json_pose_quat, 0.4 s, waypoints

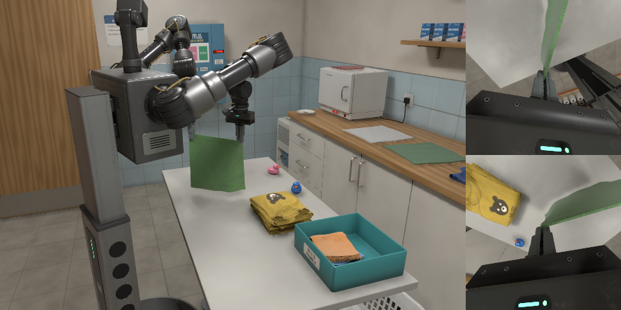R 443 -87 1083, -1 1 -100, -44 90 1, 3. L 317 90 1082, 0 0 -100, -84 -54 0, 3. Base. Camera -433 -1229 1533, 56 76 -34, 80 -60 -2
{"right": {"position": [0.443, -0.087, 1.083], "rotation": [0.003, 0.226, -0.974, -0.005], "gripper": 0.003}, "left": {"position": [0.317, 0.090, 1.082], "rotation": [0.002, 0.878, -0.478, 0.001], "gripper": 0.003}, "base": [0.000, 0.000, 0.000]}

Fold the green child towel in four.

{"right": {"position": [0.444, -0.089, 1.083], "rotation": [0.002, 0.227, -0.974, -0.001], "gripper": 0.000}, "left": {"position": [0.317, 0.091, 1.081], "rotation": [0.001, 0.878, -0.478, -0.001], "gripper": 0.000}}
